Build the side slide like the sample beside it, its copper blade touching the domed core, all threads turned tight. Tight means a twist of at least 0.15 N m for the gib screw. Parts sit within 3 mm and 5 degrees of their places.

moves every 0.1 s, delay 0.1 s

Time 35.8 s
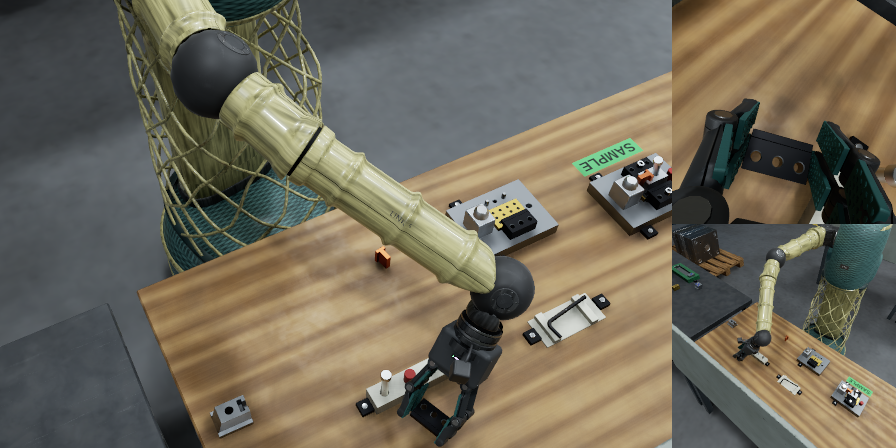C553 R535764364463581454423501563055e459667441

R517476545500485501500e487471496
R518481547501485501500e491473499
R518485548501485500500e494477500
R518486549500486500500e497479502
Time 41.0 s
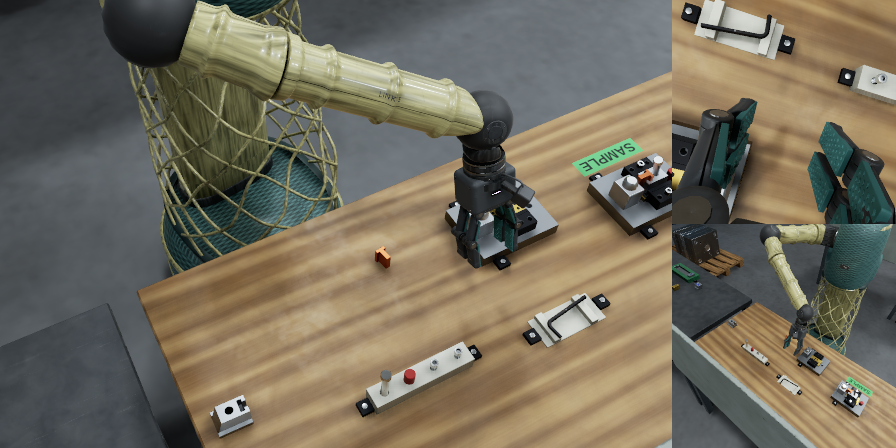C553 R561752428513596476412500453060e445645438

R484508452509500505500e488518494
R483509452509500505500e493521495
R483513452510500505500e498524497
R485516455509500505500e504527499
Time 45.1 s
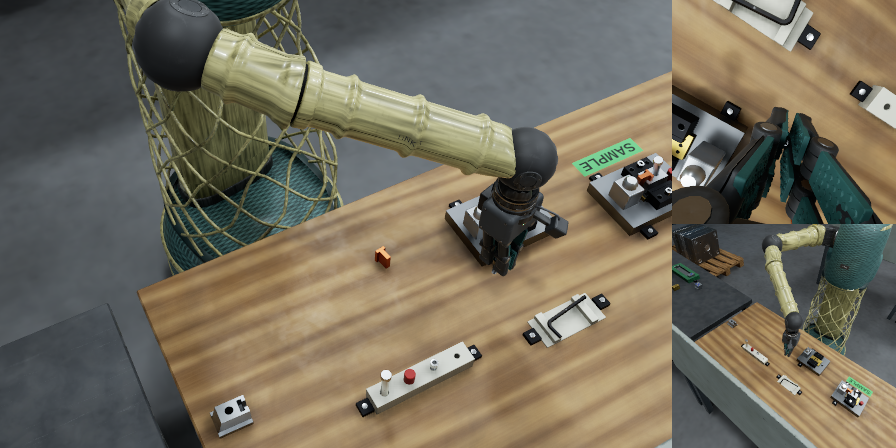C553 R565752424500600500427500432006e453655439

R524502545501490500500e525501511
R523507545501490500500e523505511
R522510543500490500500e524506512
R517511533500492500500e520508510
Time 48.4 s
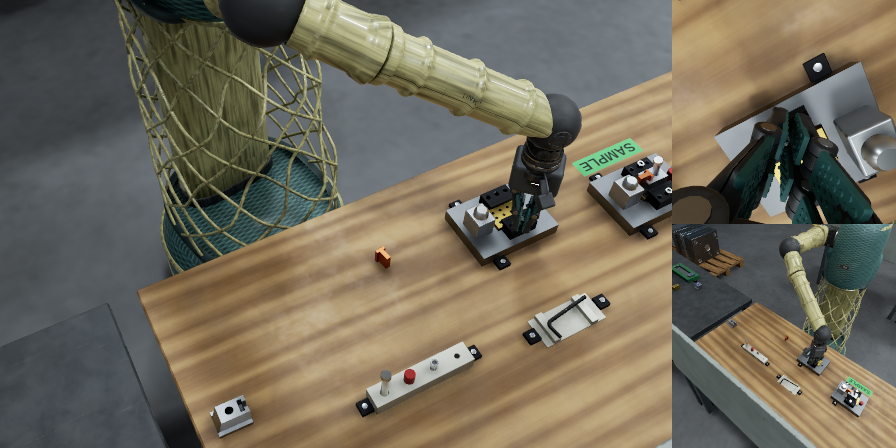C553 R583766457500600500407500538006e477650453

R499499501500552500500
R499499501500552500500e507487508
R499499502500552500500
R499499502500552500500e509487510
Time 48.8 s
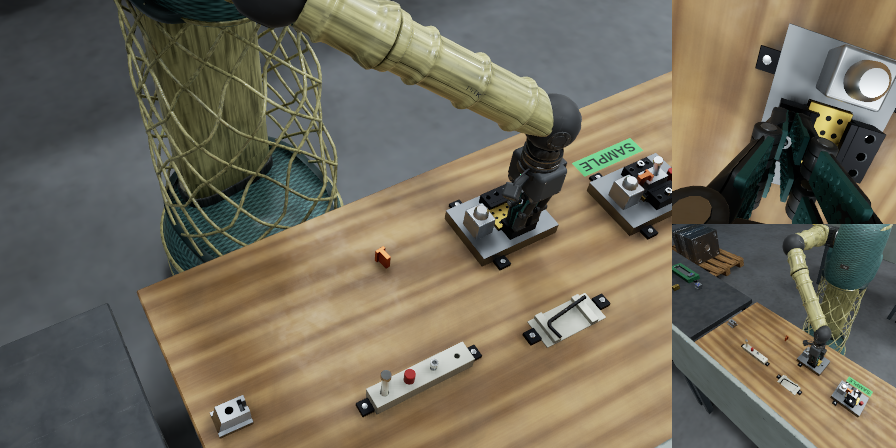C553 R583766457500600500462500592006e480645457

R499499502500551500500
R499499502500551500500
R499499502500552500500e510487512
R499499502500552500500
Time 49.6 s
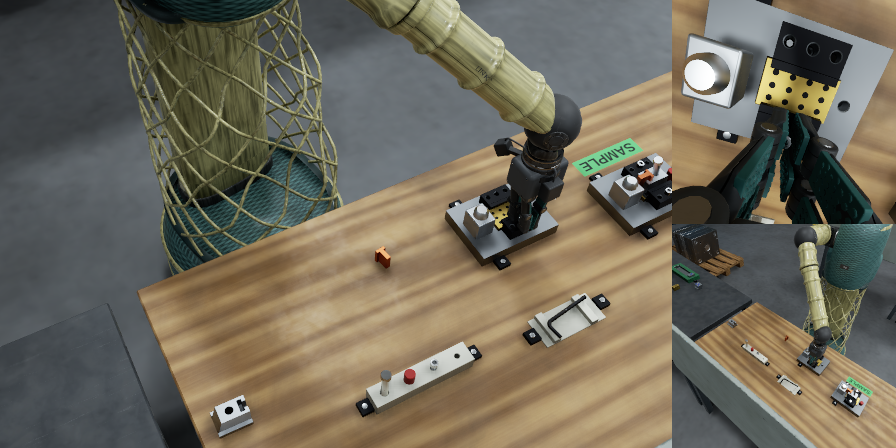C553 R583766457500600499588501548006e489633468

R499499502500552500500e513488518
R499499502500551500500
R499499502500551500500
R499499502500552500500
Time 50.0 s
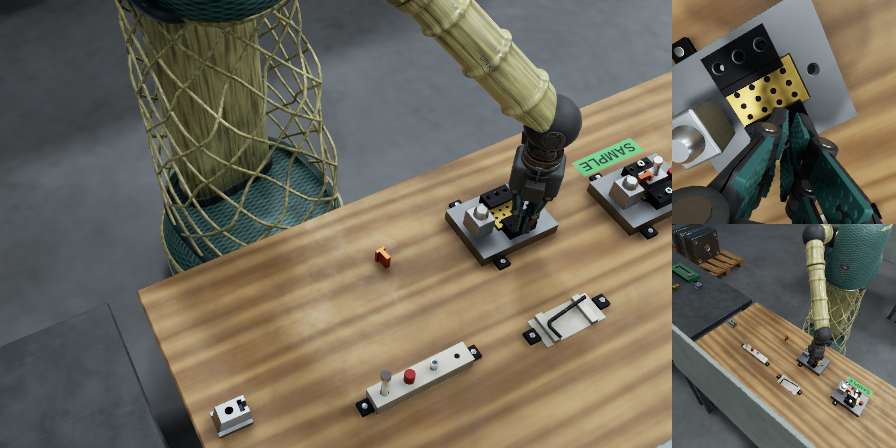C553 R583766457500600500596500472006e495628476

R499499502500552500500e513491521
R499499502500552500500
R499499502500550500500
R499499502500534500500
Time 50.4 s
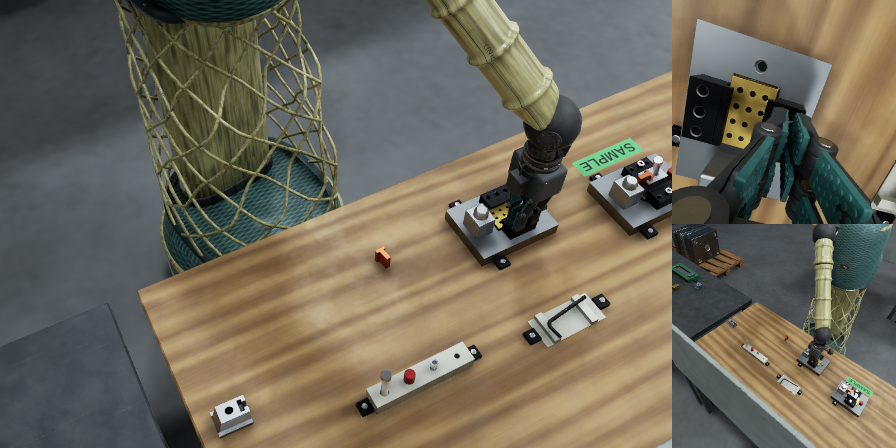C553 R583766456500600500540500408006e501624485

R499499502500514500500
hold
hold
R499499502500495500516
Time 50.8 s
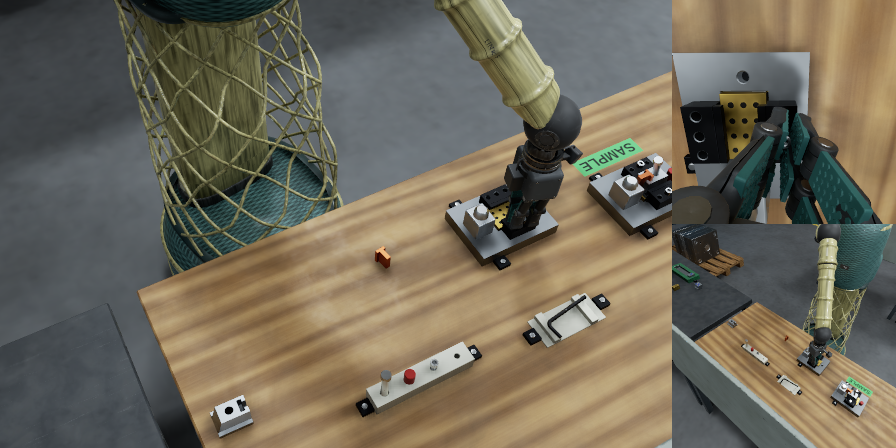C553 R583766456500600500519500402006e504623490

R499499502500487500500
R499499502501470500500e489503483
R499499501501454501500
R499500499500446500500e484508474
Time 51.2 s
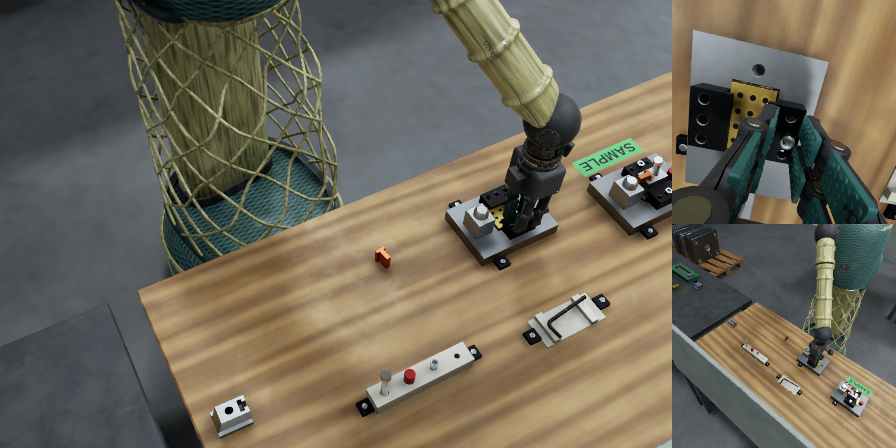C553 R583766457499600500549500413022e502623487

R500499500500444500500
R500499501500445500500e485511476
R501499501500445500500
R500499499500445500500e484513477
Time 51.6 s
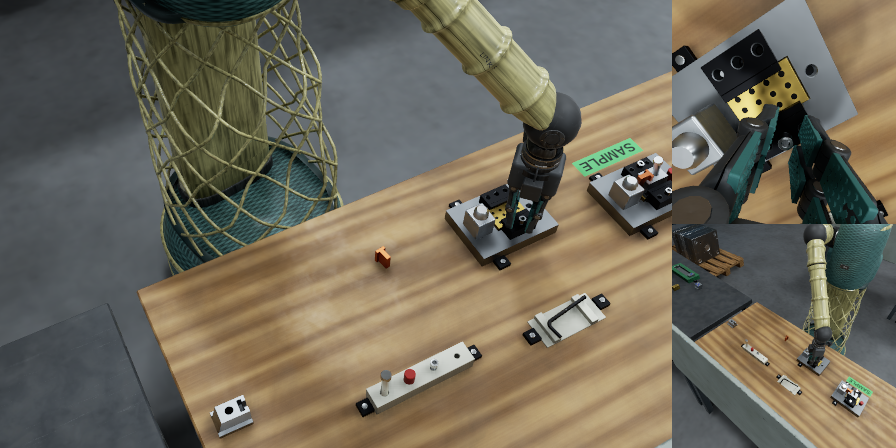C553 R582766457499600500597501477022e495627477

R500500500500445500500
R500500500500445500500
R500499501500445501500e487516481
R500500501500446501500
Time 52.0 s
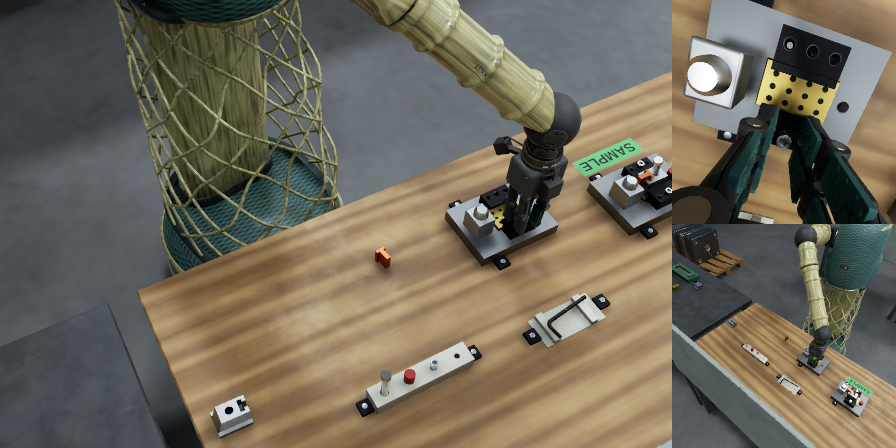C553 R583765457499600499582501557022e489632468

R500501500500446500500
R500500500500445500500e488515485
R500499500500445500500
R500500500500446500500
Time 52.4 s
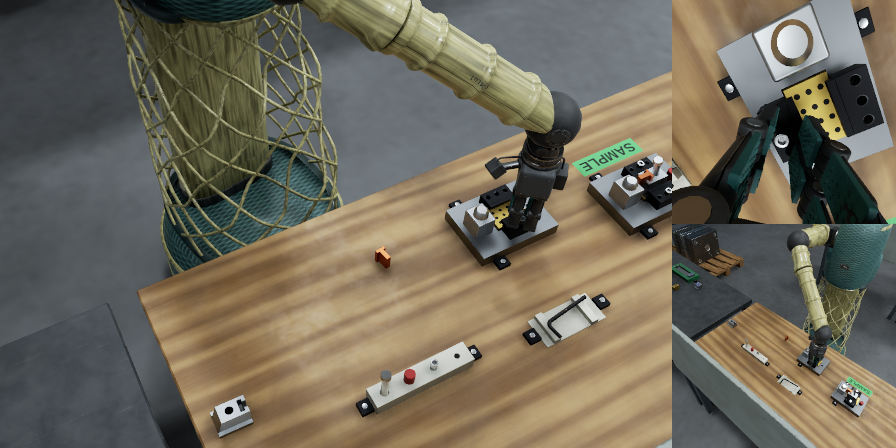C553 R583765457499600499514501599022e484639461

R500500500500447500500e491515489
R500500501500448501500
R500500500500448501500
R500499500500448500500e492513491
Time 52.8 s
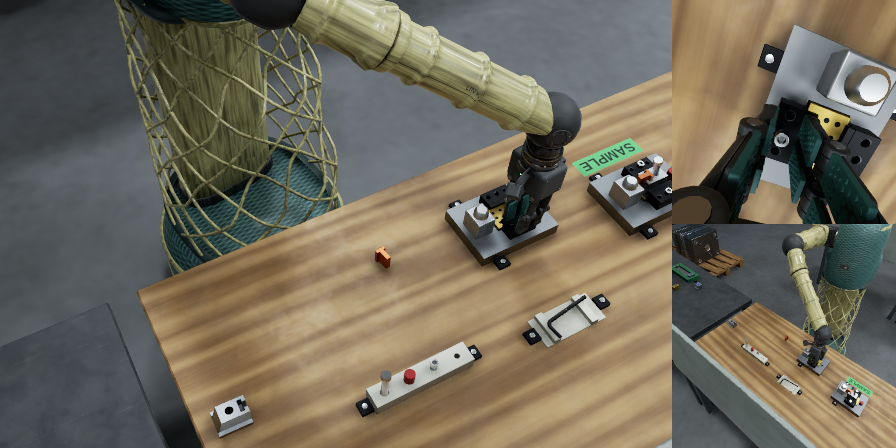C553 R583766457499600499439500579022e480645456

R500500501500447500500
R500500500500447500500e493512493
R500500500500448500500
R500501500500448500500e495513494
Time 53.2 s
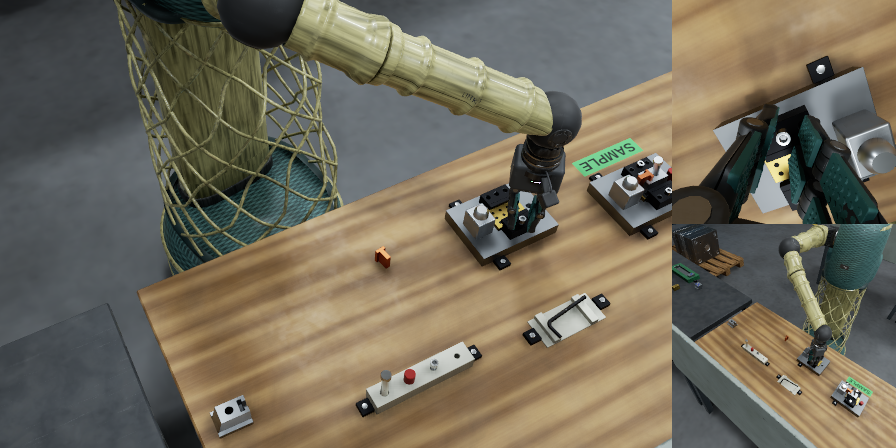C553 R583766457500600500401500512022e477650453

R501499501500447500500
R500500500500447500500e496512495
R500500500500448500500
R499500500500448501500e493515494
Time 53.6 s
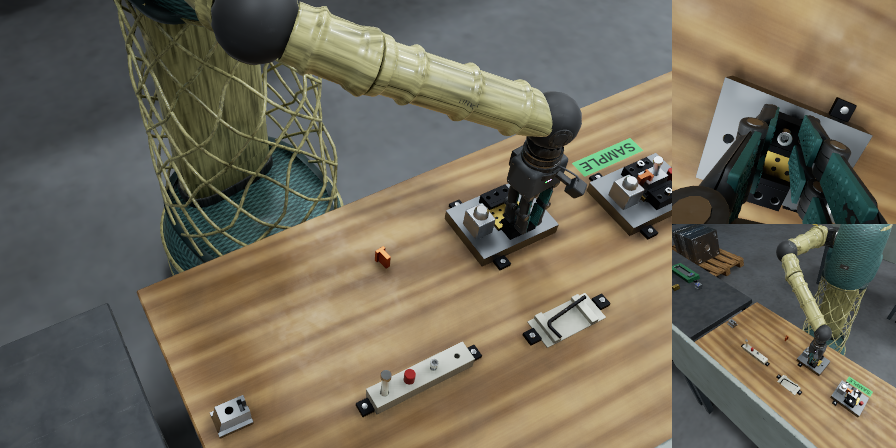C553 R583766457500600500422500437022e475655451

R500499500500448500500e494516494
R500501500500456500500e493519494
R500500500500476500500
R500500501500493500500
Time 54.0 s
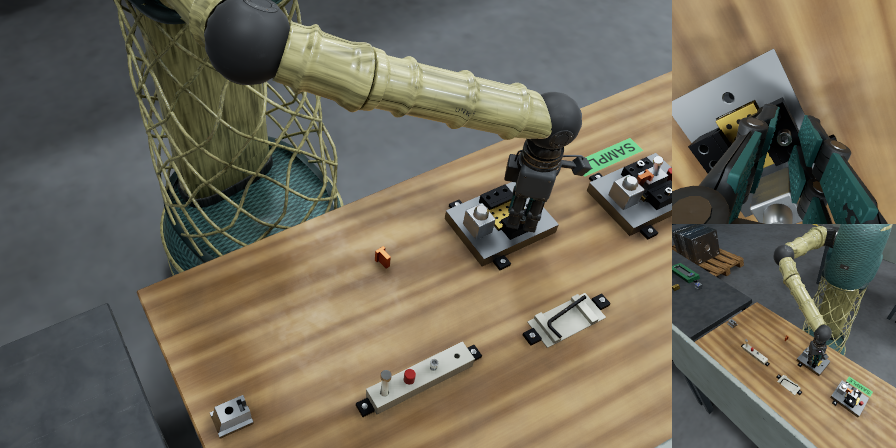C553 R583766457499600500479500402022e472661449

R500499501
hold
hold
R500500499500504500478
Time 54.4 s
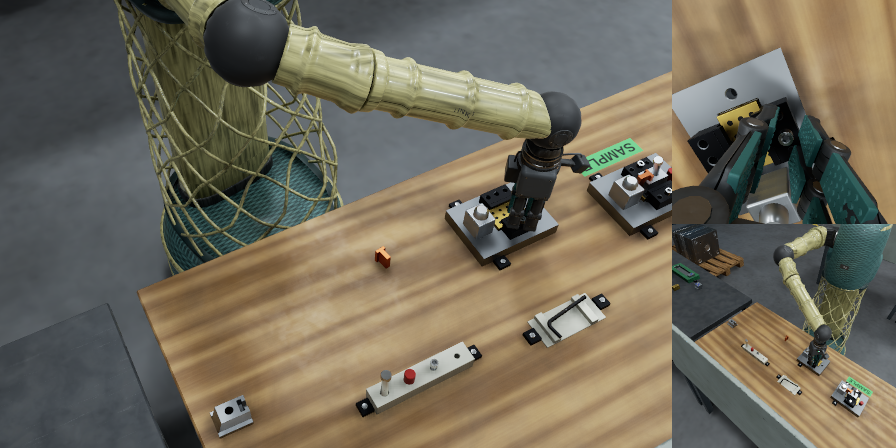C553 R583766457500600500481500402022e472662448

R500500500500512500500e500500500
R500500501500528500500
R499500501500544500500e502497501
R499501501500551500500
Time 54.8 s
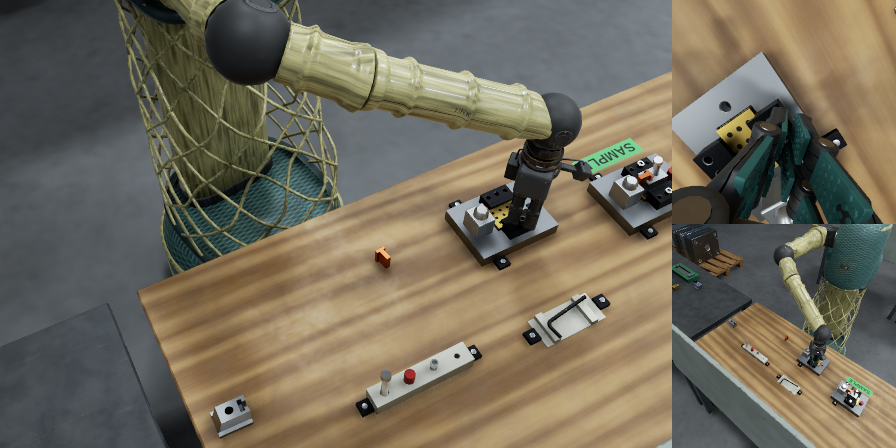C553 R583766457500600500453500412007e472662448

R499501500500553500500e502494502
R499501500500553500500
R499501500500553500500e504492503
R499501500500553500500
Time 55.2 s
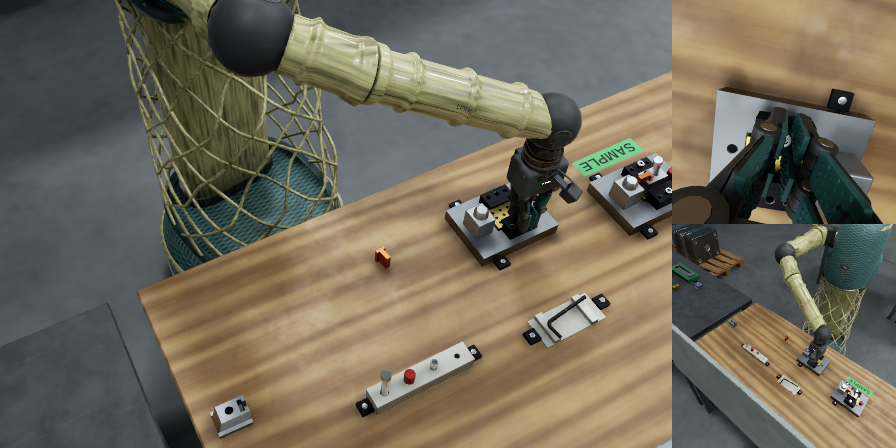C553 R583766457500600500404500471006e473659449

R499501500500553500500e504494503
R499501500500552500500
R499501500500552500500e504491504
R499501501500553500500
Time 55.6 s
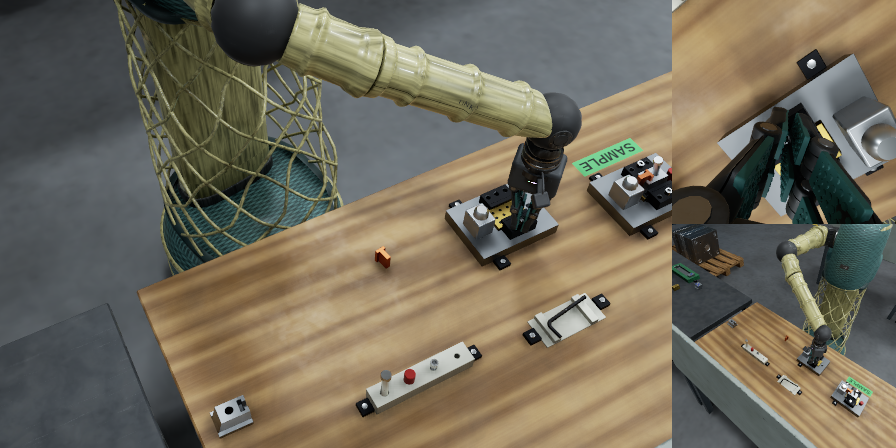C553 R583766457500600500412500547006e475655451

R499501501500553500500e506490505
R499501501500553500500
R499501501500553500500e505489506
R499501501500552500500
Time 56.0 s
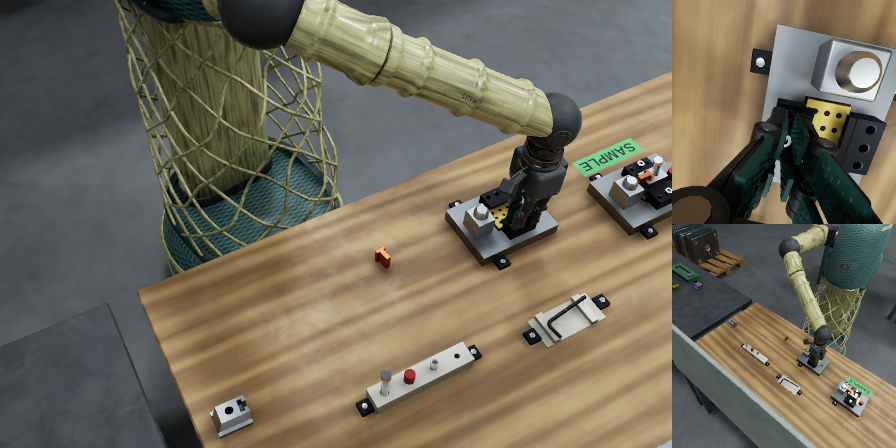C553 R583766457500600500462500593006e477650453

R499501501500552500500e505490506
R499501501500553500500
R499501501500553500500
R499501501500553500500e508488509
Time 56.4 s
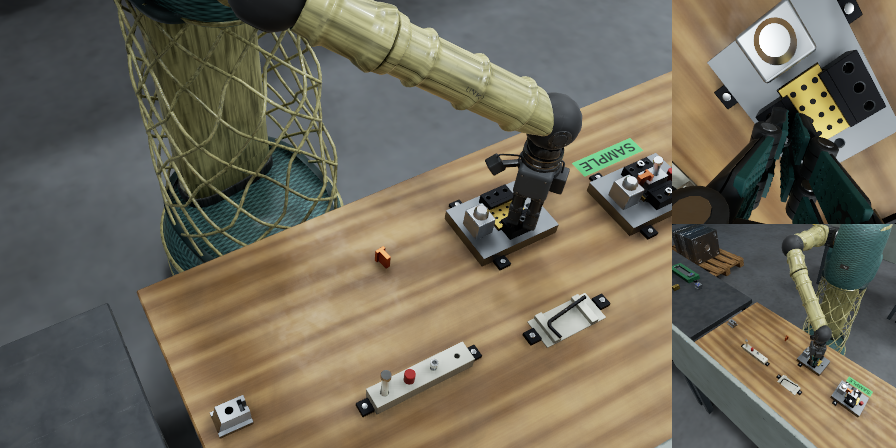C553 R583766457499600500548501588006e480646456

R499501501500552500500
R499501501500552500500e508488510
R499501501500552500500
R499501501500552500500
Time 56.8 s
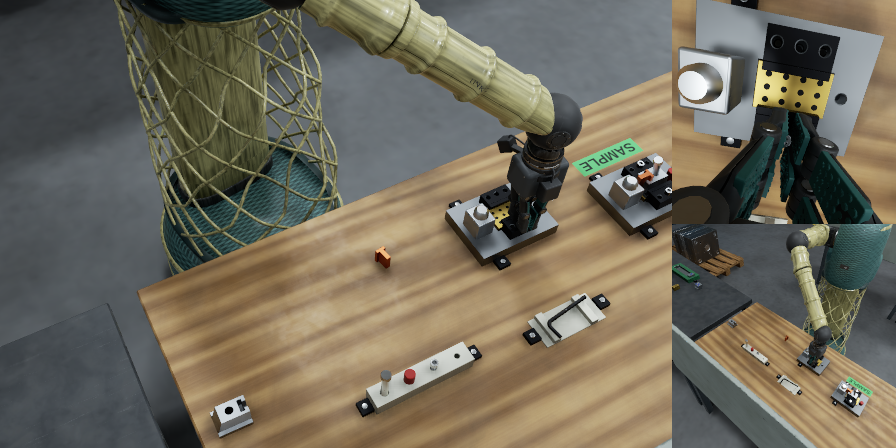C553 R583766457499600500593501537006e483640460

R499501501500553500500e511486514
R499501501500553500500
R499501501500552500500e511487515
R499501501500552500500
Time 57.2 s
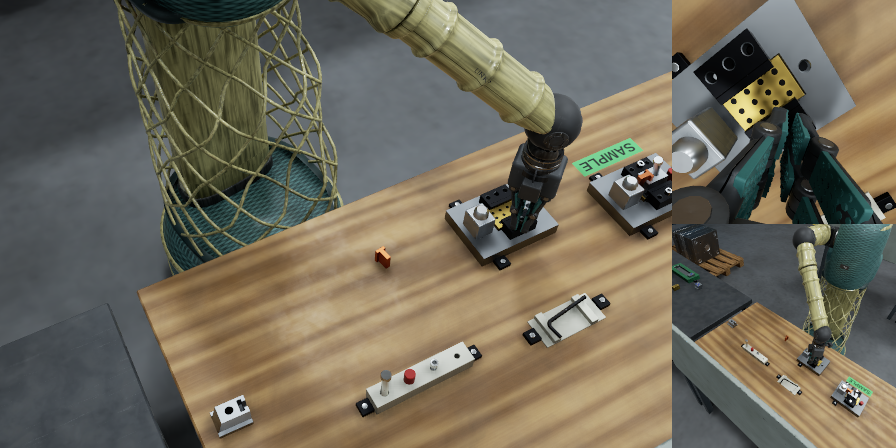C553 R583766457500600500587500451006e488634466

R499501501500552500500e513488518
R499501501500552500500
R499501501500549500500e514490519
R499501501500531500500
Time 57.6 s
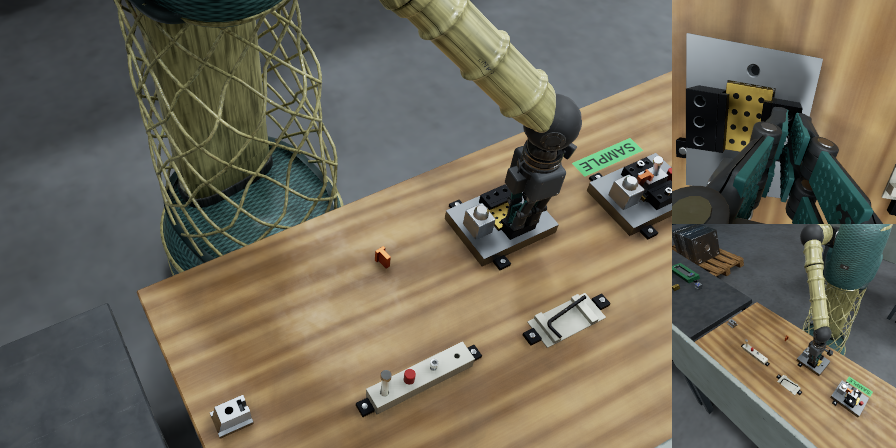C553 R583766457500600500527500404006e493629474

hold
hold
hold
R499501501500495501515
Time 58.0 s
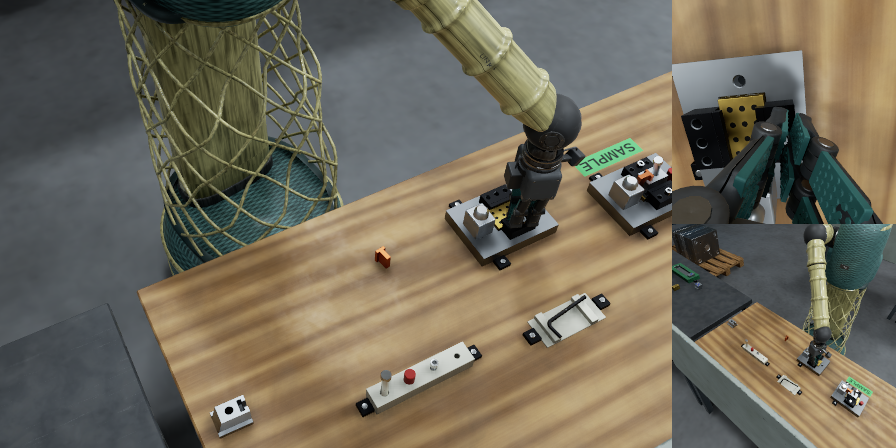C553 R583766457500600500509500400006e496627477

R499501501500488501500
R499501501500472500500e491506488
R500499501500456500500
R500499500500449500500e486512480
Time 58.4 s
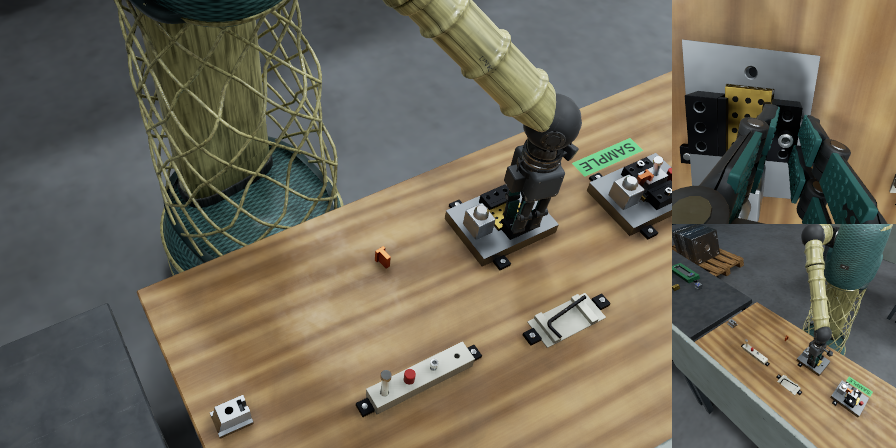C553 R583766457499600500538500408022e494628475

R500499500500447500500
R500500500500447500500e486514481
R500500500500448500500
R500499499500448500500e488515484
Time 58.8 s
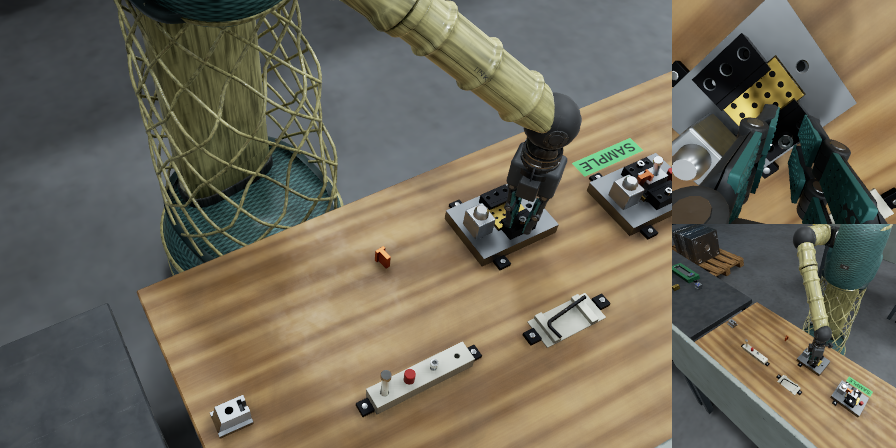C553 R583766457499600500593500463021e488634467

R500500500500448501500
R500500501500448501500e490515487
R500499500500448500500
R500500500500448500500e489514488
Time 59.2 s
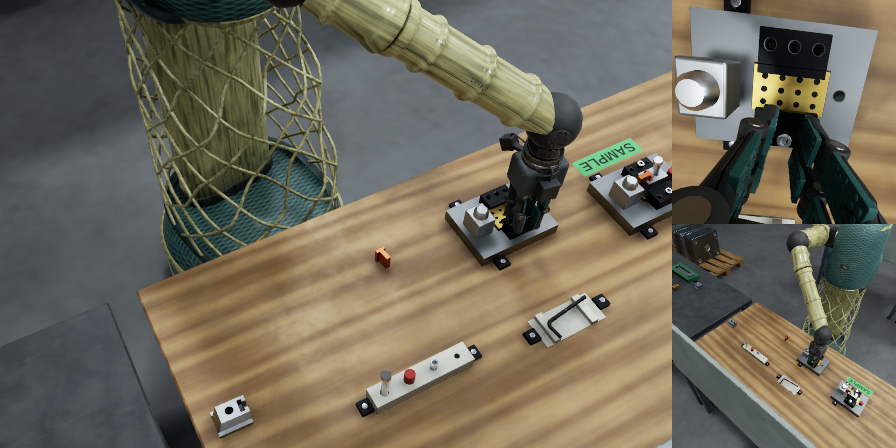C553 R583766457499600500595501530021e484640461

R500500500500448500500
R500501500500448500500
R500500501500448500500e492513491
R500500501500448501500
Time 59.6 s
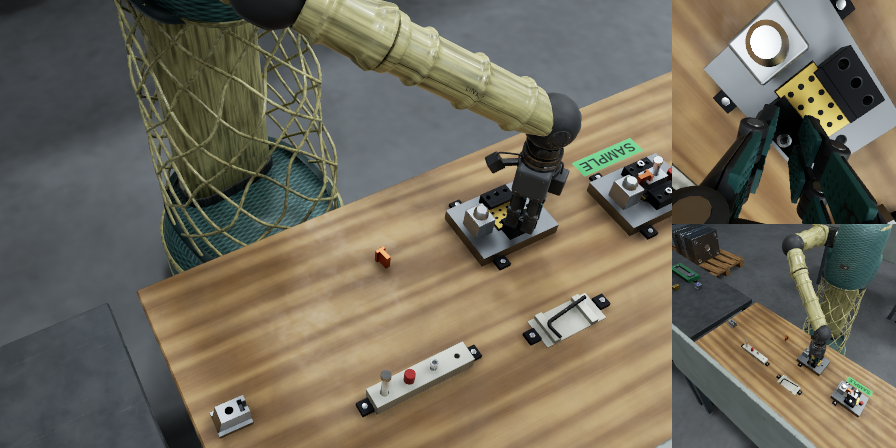C553 R583766457500600500537501593021e480645456

R500500500500448500500e495513493
R500499500500448500500
R500500500500447500500e492512493
R500500500500447500500
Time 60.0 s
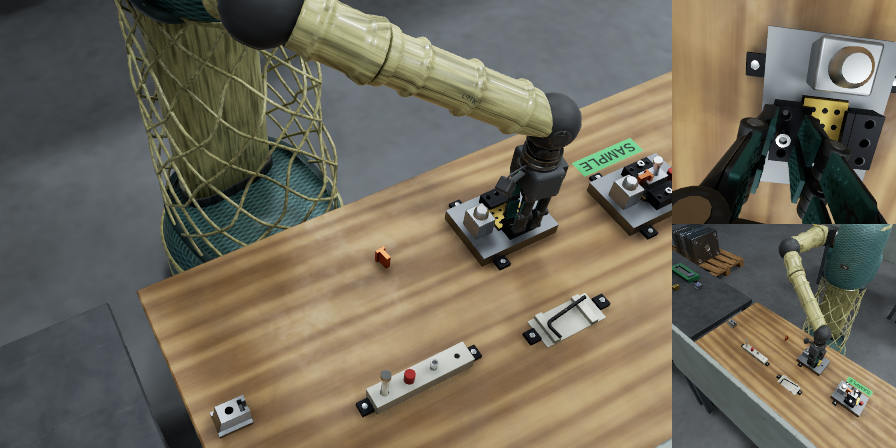C553 R583766457499600500460500592021e477650453

R500500500500448500500e495510495
R500500501500448500500e495511495
R500500500500448500500
R500500500500448500500e496510496
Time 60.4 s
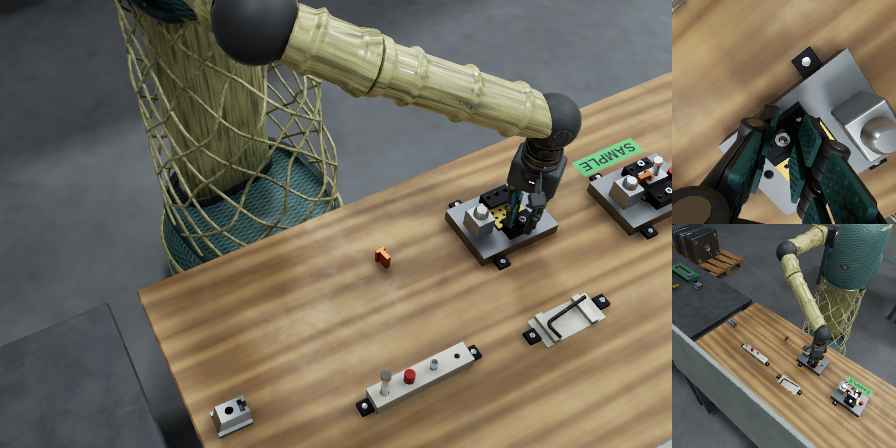C553 R583766457499600500407499536021e475655451

R500500500499448500500
R500501501499448500500e496508497
R500499501500448500500
R500499500500448501500e496510497
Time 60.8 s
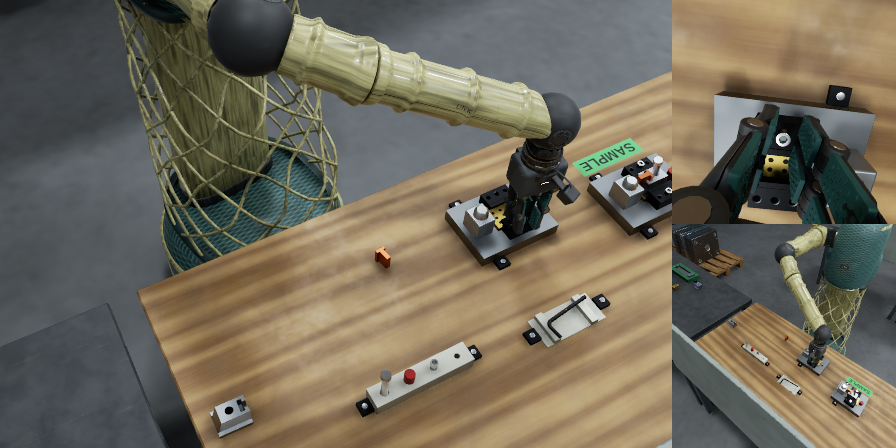C553 R583766457500600499405500469021e473659449

R500499499500447500500
R500501500500447500500e498507498
R500500500500451500500e497506498
R500500501500470500500
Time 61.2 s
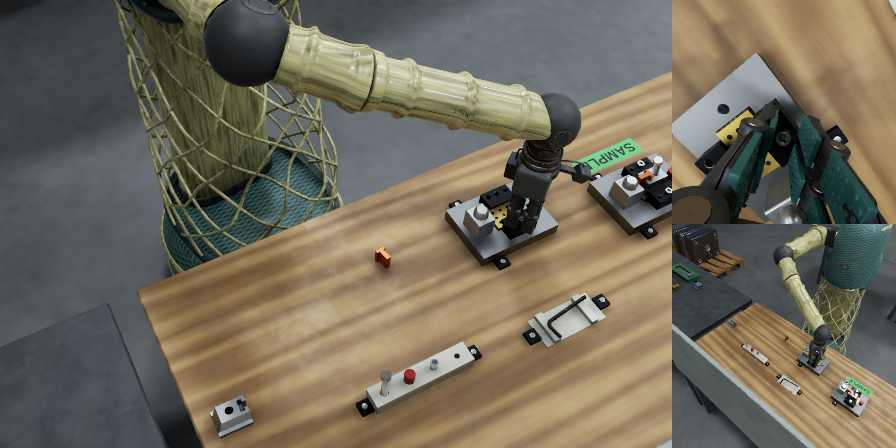C553 R583766457500600500464500407021e472662448

R500500501500490500500
hold
hold
R500500500500504500478
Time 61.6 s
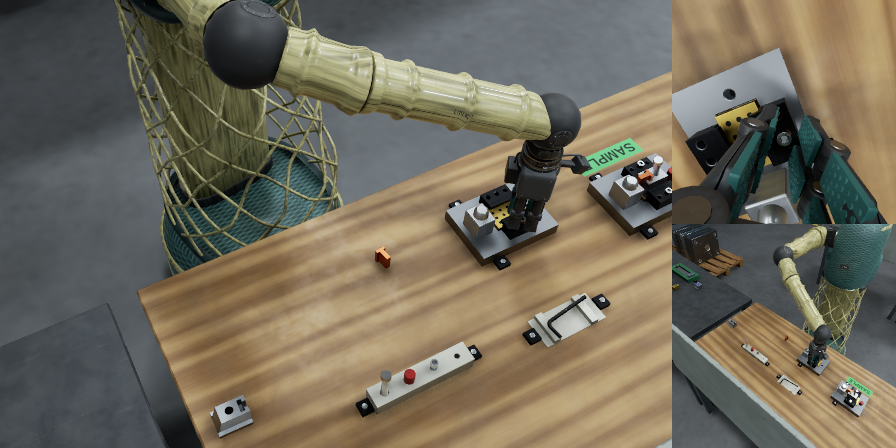C553 R583766457500600500481500402021e471663448

R500500500500512500500
R500500501500528500500e509480507
R500500501500544500500
R499500501500551500500
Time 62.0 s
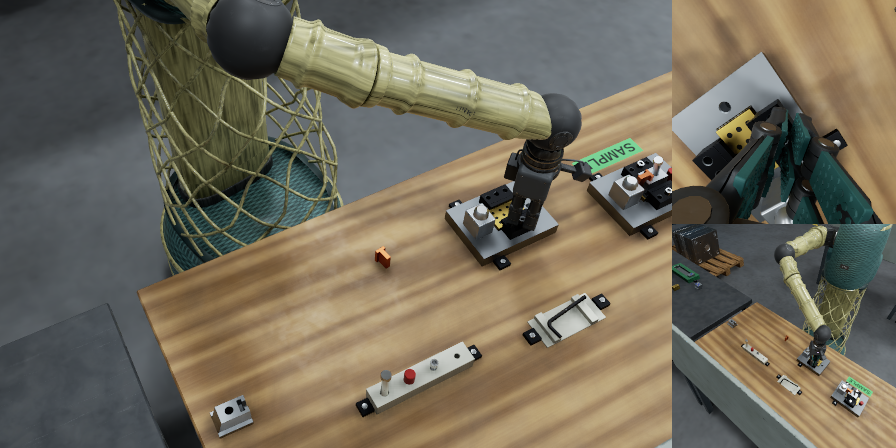C553 R583766457500600500453500412006e473659449

R499500500500552500500
R499500500500553500500
R499501500500553501500e505489506
R499501501500553501500
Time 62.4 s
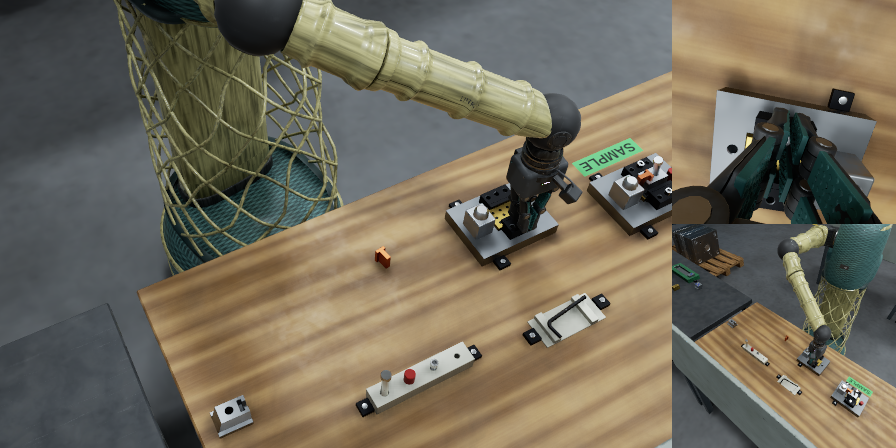C553 R583766457500600500407500462004e476652452

R499501501500553500500e506489506
R499501501500552500500
R498501501500552500500e507489507
R499501501500553501500
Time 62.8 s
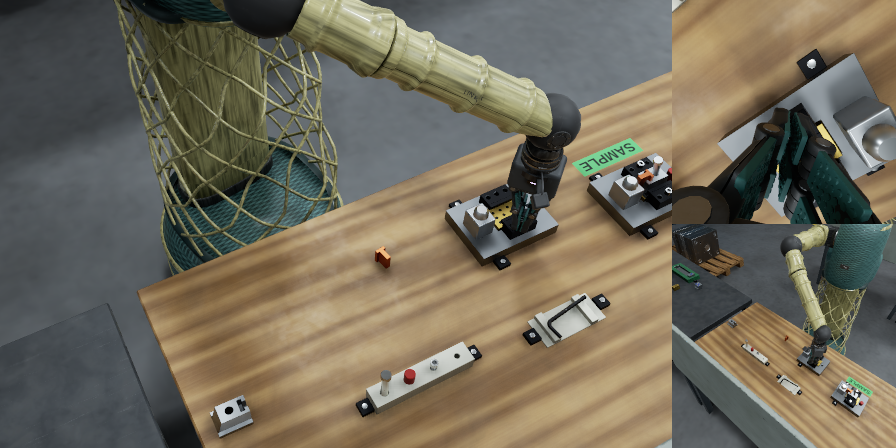C553 R583766457500600500412500548003e479647455

R499501501500553501500e509488510
R499501501500553500500
R499501501500554500500e509488510
R499501501500555500500
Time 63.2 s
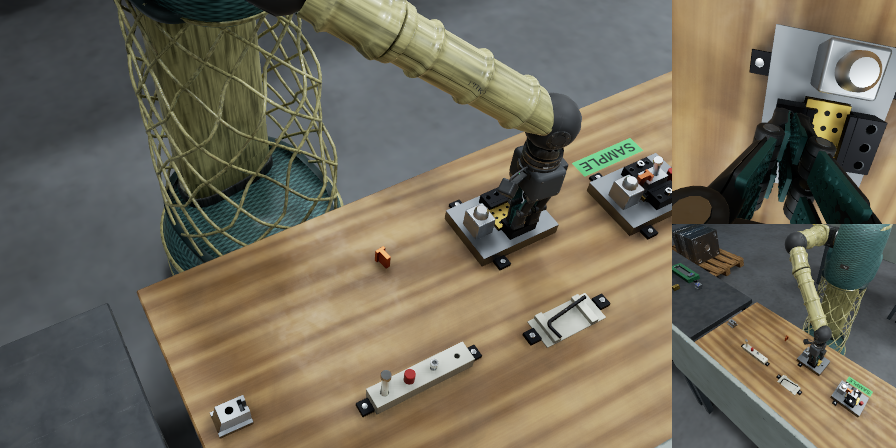C553 R583766457500600499473500596003e482642459

R499501501500555500500
R498501501500555500500e511485515
R498501501500555500500
R498501501500555500500
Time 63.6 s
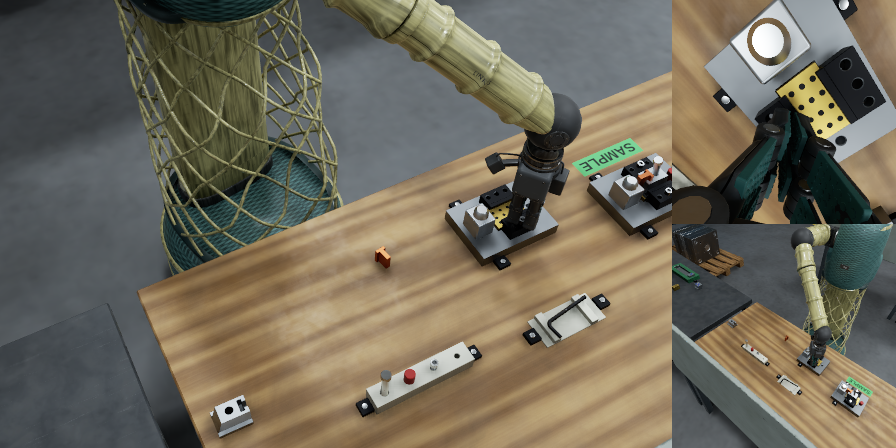C553 R583766457500600500553501585003e487635465

R498501501500555500500e513487517
R499501502500555500500
R498501502500555500500
R498501502500555500500e515490521
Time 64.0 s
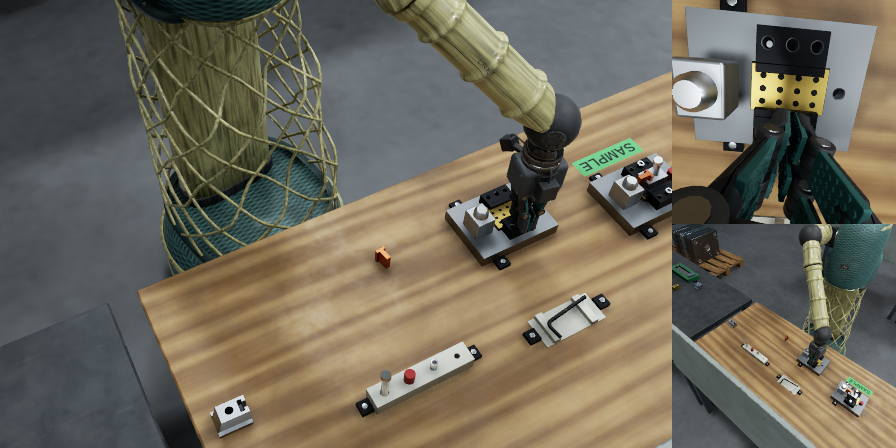C553 R583766457500600500598500518003e492629472

R498501502501555501500
R498501502501555500500
R498501502500555500500
R498501502500555501500e516494525
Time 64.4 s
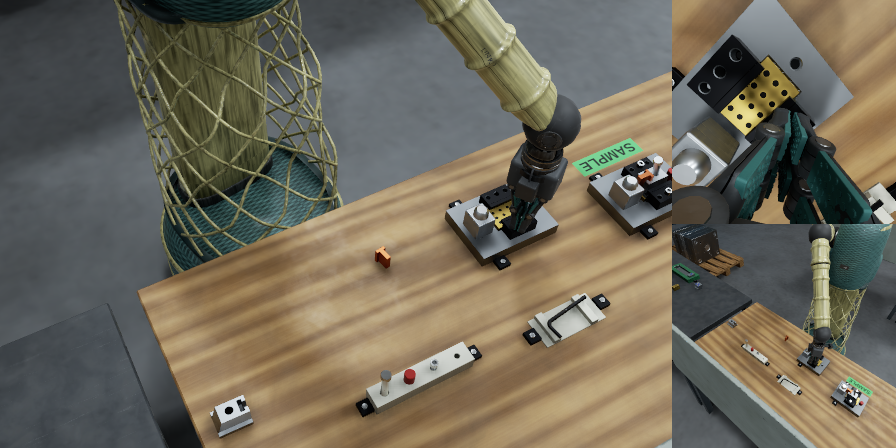C553 R583766457500600500580500439003e499625482

R498501502500555501500
R498501501500545501500
R498501501500523501500
hold
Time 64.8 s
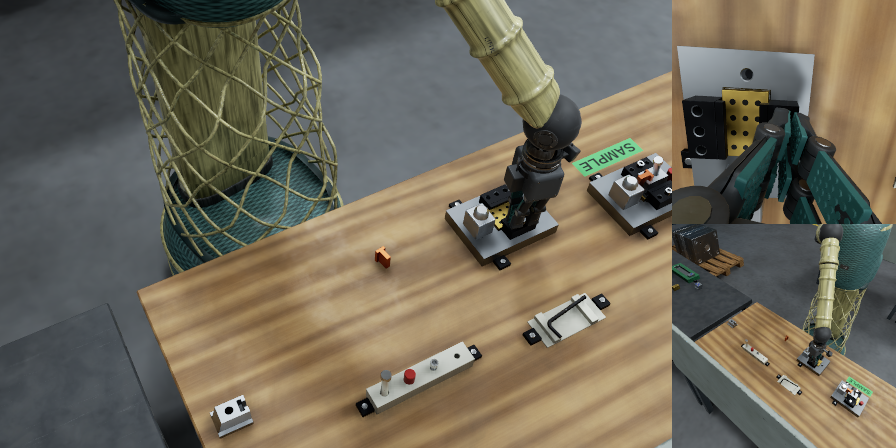C553 R583766456500600500525500403003e505622492

hold
R498501501500496501516
R498501502500488501500
R498501501500470501500e491503484
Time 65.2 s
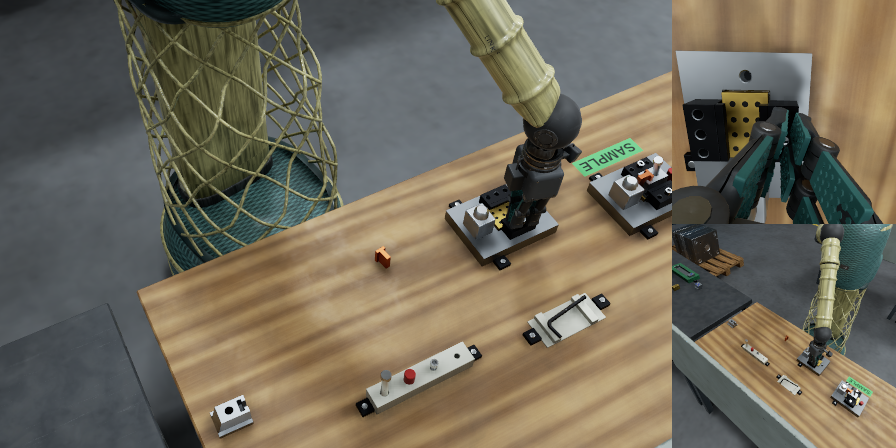C553 R583765457500600500523500403018e506622493

R500502500500453500500
R500500499500446500500
R500499500500445500500e484508474
R501499501500445500500
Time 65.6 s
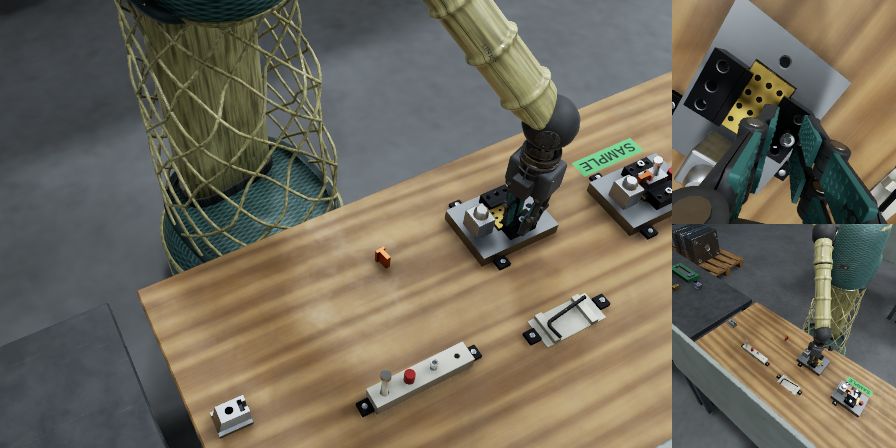C553 R582766457499600499580500440022e501624485

R500499500500445501500
R500500500500445501500e484513476
R500499500501445500500
R500500500501445500500
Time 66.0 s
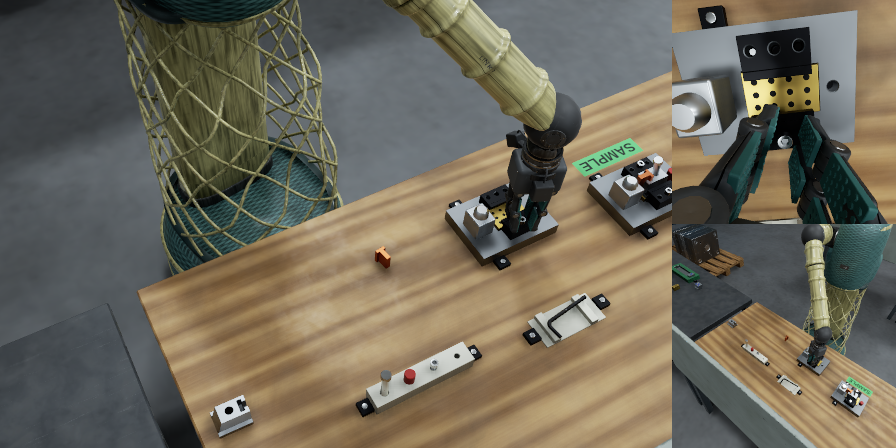C553 R583766457499600499598501519022e494628475

R500500500500445500500
R501500501500446500500e487514482
R500500501500446500500
R500500499500445500500e487516483
